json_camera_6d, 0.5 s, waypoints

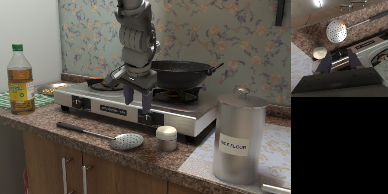R -22 20 781, -2 74 67, -81 -40 43, 52. Camera 1201, 2 -96 -26
{"arm": {"position": [-0.022, 0.020, 0.781], "rotation": [-0.588, 0.533, -0.608, -0.809, -0.402, 0.429], "gripper": 0.052}}

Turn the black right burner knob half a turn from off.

{"arm": {"position": [0.004, 0.044, 0.828], "rotation": [-0.608, 0.612, -0.505, -0.794, -0.473, 0.383], "gripper": 0.052}}
